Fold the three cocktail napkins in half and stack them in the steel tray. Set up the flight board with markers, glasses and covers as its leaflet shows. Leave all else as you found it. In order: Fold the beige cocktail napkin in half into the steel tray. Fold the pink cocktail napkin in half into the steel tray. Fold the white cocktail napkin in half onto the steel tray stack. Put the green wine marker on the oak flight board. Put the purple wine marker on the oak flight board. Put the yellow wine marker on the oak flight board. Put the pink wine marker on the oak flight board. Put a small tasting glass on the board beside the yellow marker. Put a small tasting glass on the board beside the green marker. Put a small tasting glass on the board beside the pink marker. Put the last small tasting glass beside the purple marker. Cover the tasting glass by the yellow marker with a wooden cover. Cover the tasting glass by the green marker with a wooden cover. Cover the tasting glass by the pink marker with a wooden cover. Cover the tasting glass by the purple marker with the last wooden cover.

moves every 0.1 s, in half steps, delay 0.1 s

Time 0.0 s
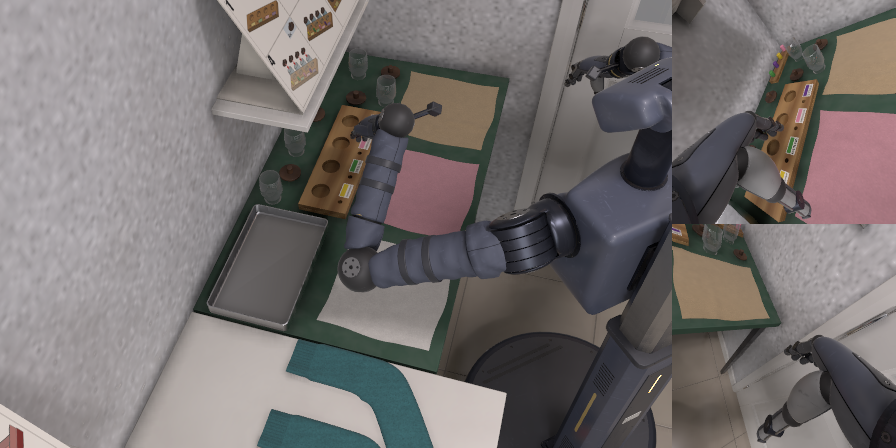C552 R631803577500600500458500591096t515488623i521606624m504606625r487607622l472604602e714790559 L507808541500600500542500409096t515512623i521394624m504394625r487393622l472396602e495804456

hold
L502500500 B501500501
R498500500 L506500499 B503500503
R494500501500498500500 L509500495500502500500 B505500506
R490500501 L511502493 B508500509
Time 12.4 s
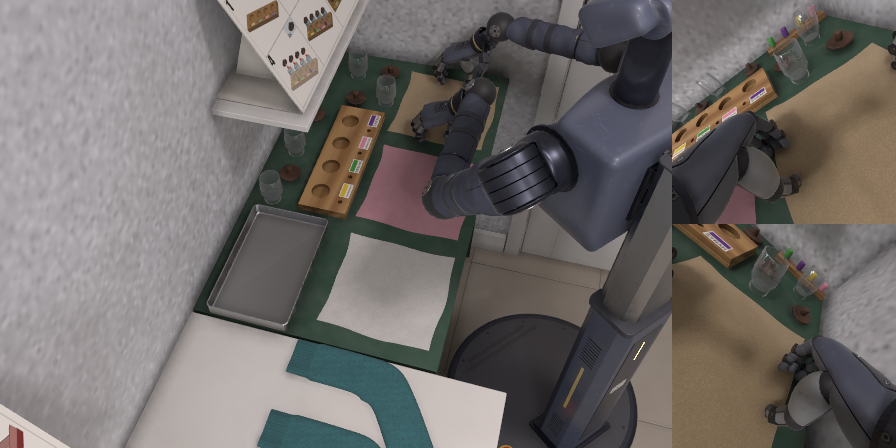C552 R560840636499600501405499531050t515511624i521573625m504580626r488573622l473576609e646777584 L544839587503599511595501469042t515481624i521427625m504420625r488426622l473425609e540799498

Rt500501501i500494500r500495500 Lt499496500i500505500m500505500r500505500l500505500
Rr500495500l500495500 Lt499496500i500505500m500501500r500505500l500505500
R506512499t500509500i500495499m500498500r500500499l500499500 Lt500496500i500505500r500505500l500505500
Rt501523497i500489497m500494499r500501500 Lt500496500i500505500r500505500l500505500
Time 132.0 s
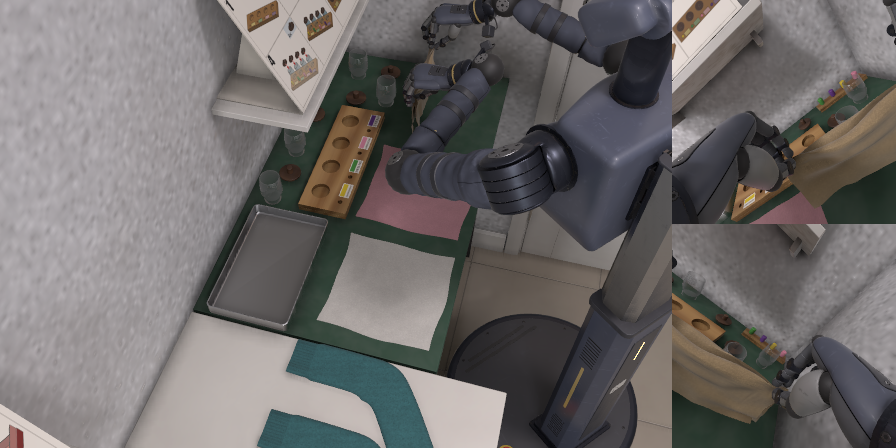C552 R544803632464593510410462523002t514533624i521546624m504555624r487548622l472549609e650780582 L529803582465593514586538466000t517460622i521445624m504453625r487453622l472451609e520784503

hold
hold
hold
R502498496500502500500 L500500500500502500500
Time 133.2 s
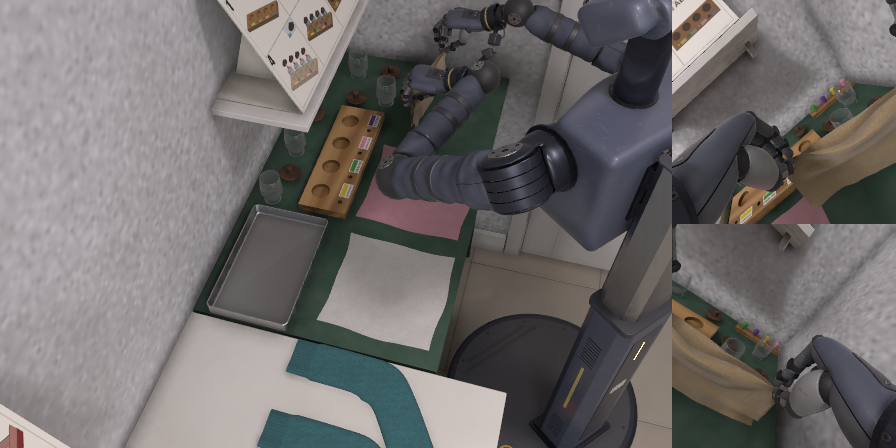C552 R551802627464592516416460537002t514533624i521546624m504555624r487548622l472549609e660785579 L528803582466592520579540454000t517460622i521445624m504453625r487453622l472451609e514784499

R525498479500516502500 L496498498502518502500
R523498478502516502500 L496498498502518500500
R523498478502518502500 L496498496502518500500
R523498476502518502500 L496498496502516502500
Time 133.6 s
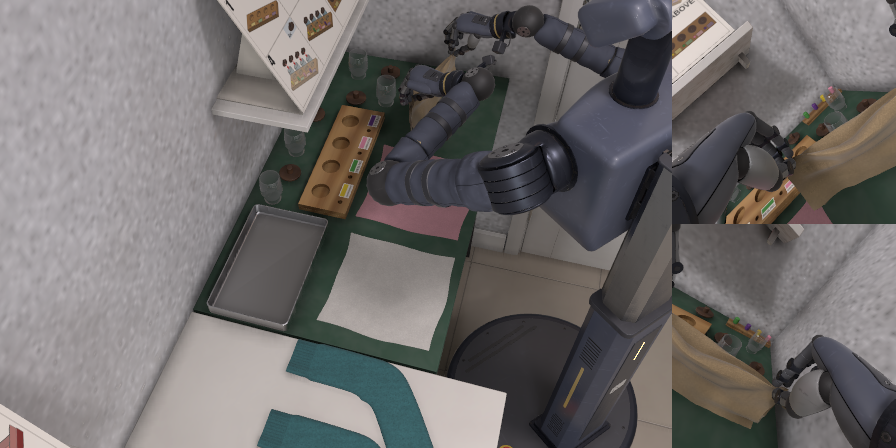C552 R556802623464591521422458547002t514533624i521546624m504555624r487548622l472549609e665790574 L528802581467591525572541444000t517460622i521445624m504453625r487453622l472451609e510783494

R521498476502518502500 L496498496502516502500
R518500480502516500500 L496498498502516502500
R516500486500512500500 L498498498502514500500
R511498489500508500500 L498500498502510500500
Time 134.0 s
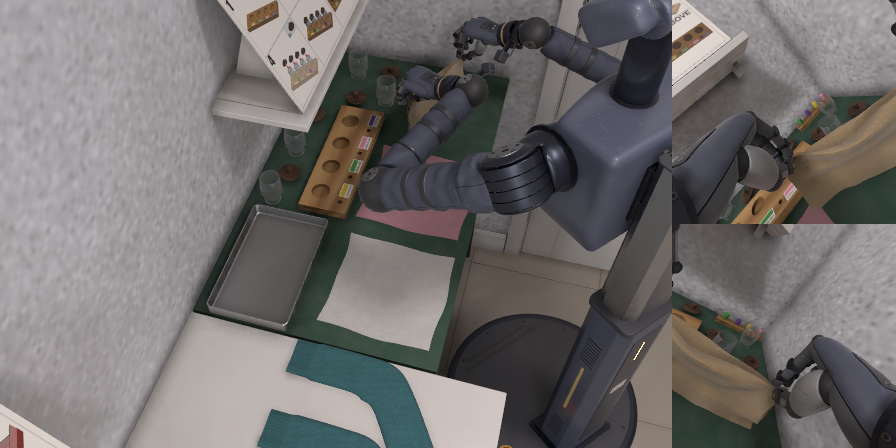C552 R561801619466590527429457556002t514533624i521546624m504555624r487548622l472549609e667795568 L527802581469590530564543436000t517460622i521445624m504453625r487453622l472451609e506782489

R509498493500506500500 L498500498500506500500
R504500496500504500500
hold
hold
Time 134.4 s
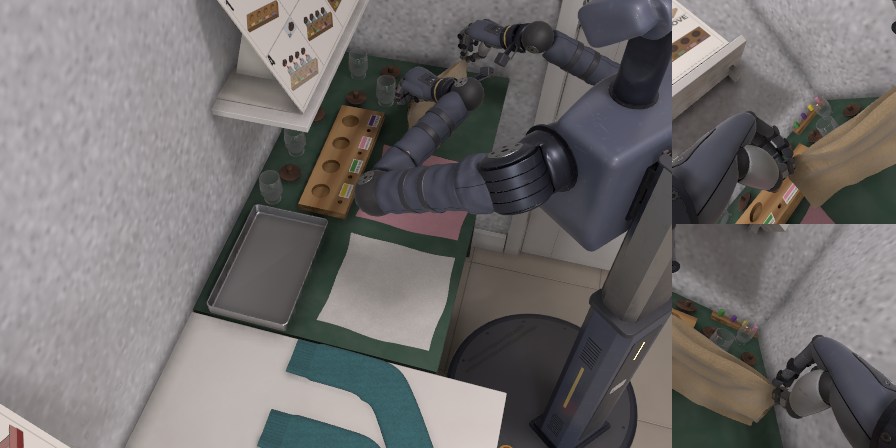C552 R563801617467590529432456559002t514533624i521546624m504555624r487548622l472549609e667797566 L527802580471590532561543433000t517460622i521445624m504453625r487453622l472451609e504782487

hold
hold
B500500504
B500500512
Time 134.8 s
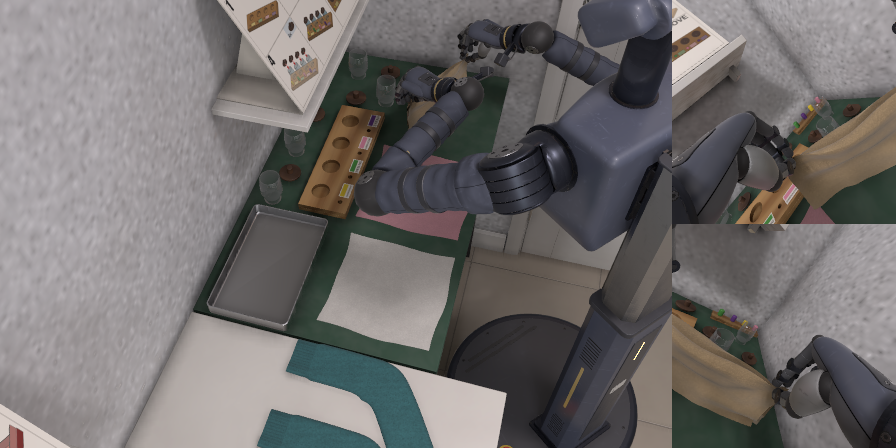C552 R563801617467590529432457560002t514533624i521546624m504555624r487548622l472549609e667797566 L527802580471590532561543433000t517460622i521445624m504453625r487453622l472451609e504782487

B500500524
R498500498 B500500536
R496500498 L496500498 B500500546
B500500555
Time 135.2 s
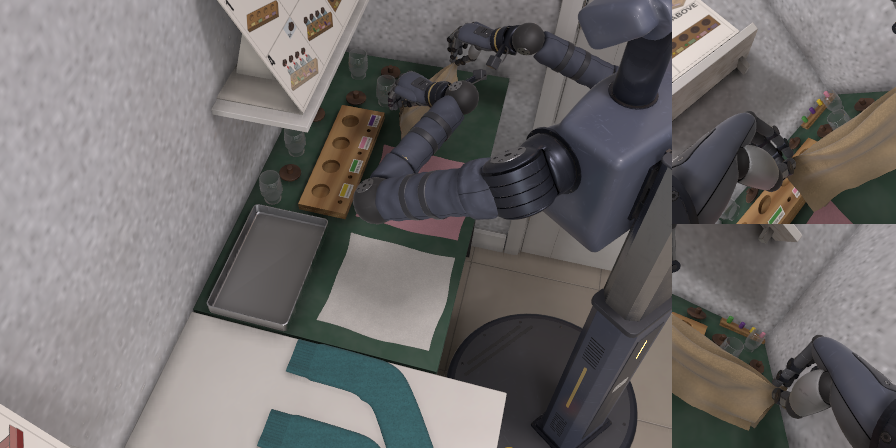C552 R554801614465590526429457555002t514533624i521546624m504555624r487548622l472549609e661797569 L520802575469590530565543437000t517460622i521445624m504453625r487453622l472451609e503782480

R498498498 B500500562
R498498498 B500500569
L498500498 B500500574
B500500578
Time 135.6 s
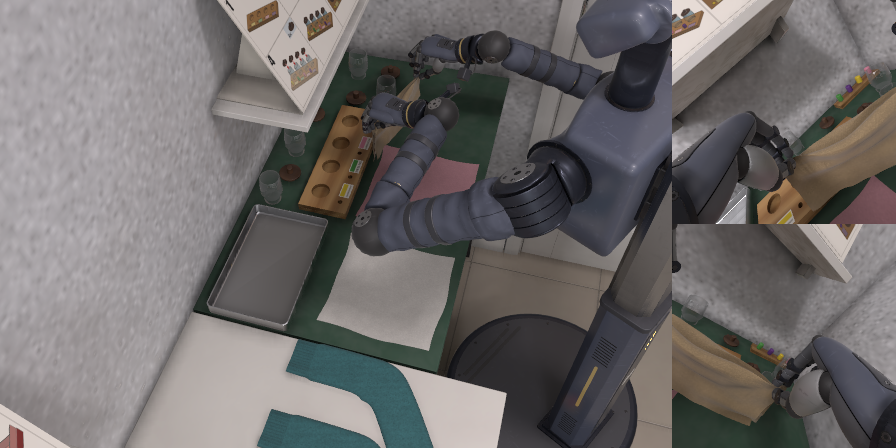C552 R529801599461590520420457541002t514533624i521546624m504555624r487548622l472549609e642797575 L503802555464590524575543450000t517460622i521445624m504453625r487453622l472451609e503782459

B500500580
R500500498 B500500580
B500500578
L502498500 B500500575
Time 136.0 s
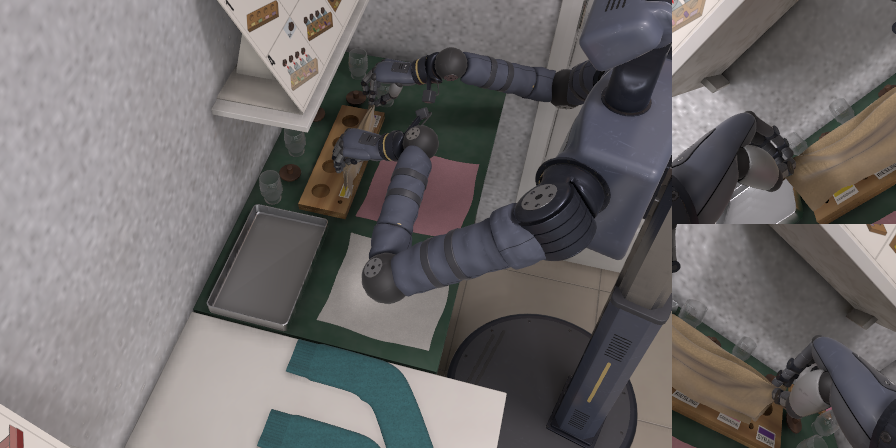C552 R500801574458590510413457522002t514533624i521546624m504555624r487548622l472549609e616797577 L485802525460590515585543469000t517460622i521445624m504453625r487453622l472451609e508782432

B500500571
L502498500500500502500 B500500564
B500500556
R502498502 B500500547
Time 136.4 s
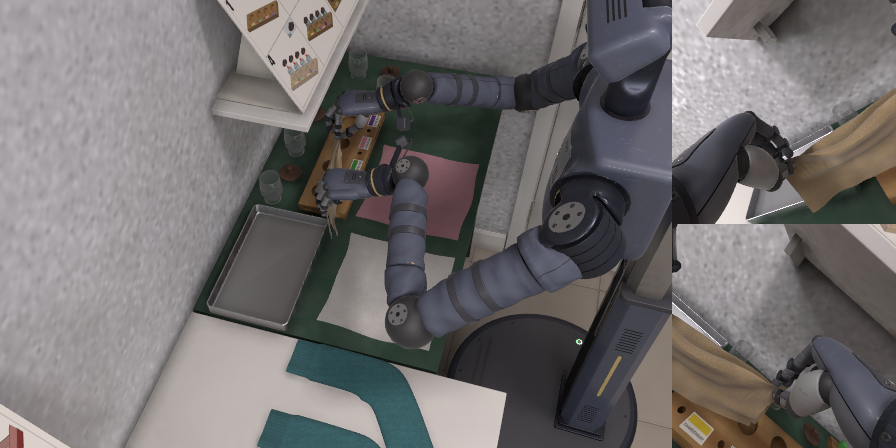C552 R481801547457590501410457503002t514533624i521546624m504555624r487548622l472549609e593797574 L476801496457590506589544487000t517460622i521445624m504453625r487453622l472451609e519782409

B500500538
L500500502 B500500527
R502500502 L500500504 B500500515
R502500504
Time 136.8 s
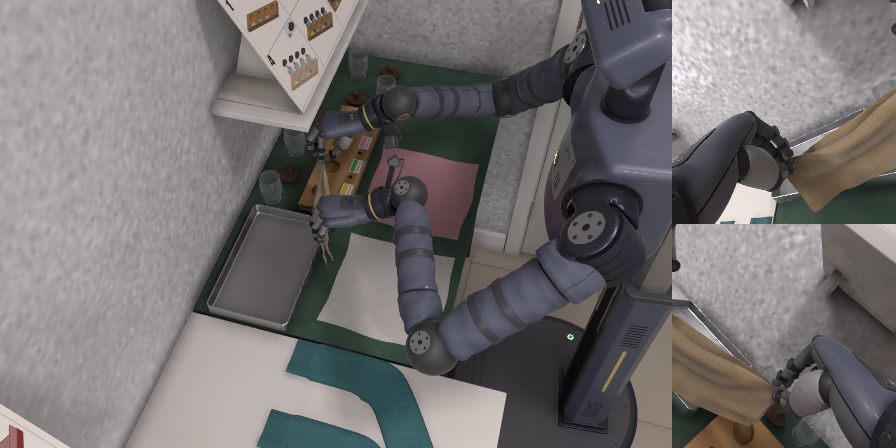C552 R472801530457590496410457492002t514533624i521546624m504555624r487548622l472549609e581797571 L474801479456590501590544498000t517460622i521445624m504453625r487453622l472451609e526782398

L502500504
hold
hold
hold
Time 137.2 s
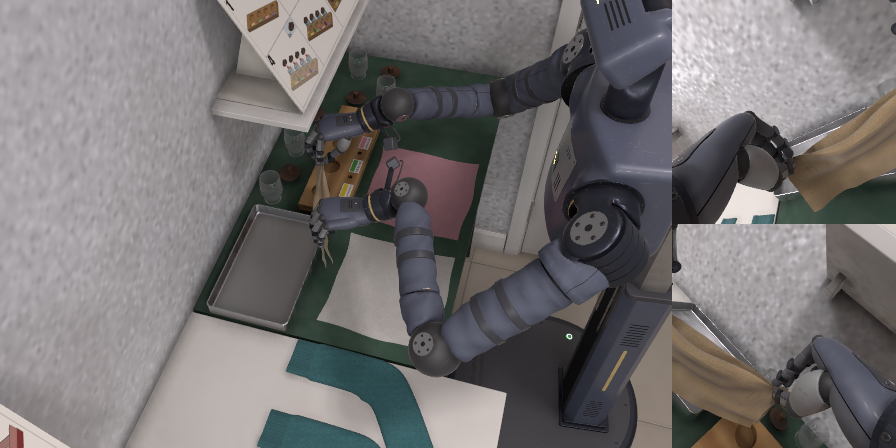C552 R472801530457590496410457491002t514533624i521546624m504555624r487548622l472549609e580797571 L474801478456590501590544499000t517460622i521445624m504453625r487453622l472451609e527782398

hold
hold
hold
hold
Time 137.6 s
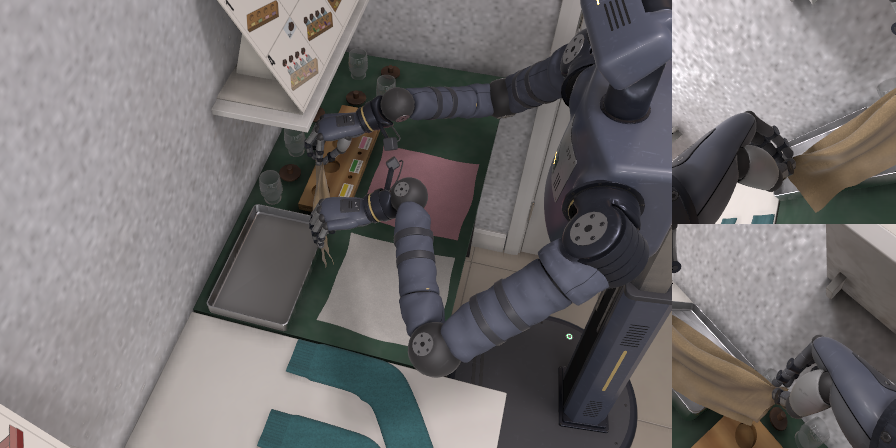C552 R472801530457590496410457491002t514533624i521546624m504555624r487548622l472549609e581797571 L474802478456590501590544499000t517460622i521445624m504453625r487453622l472451609e527782398

hold
hold
hold
hold
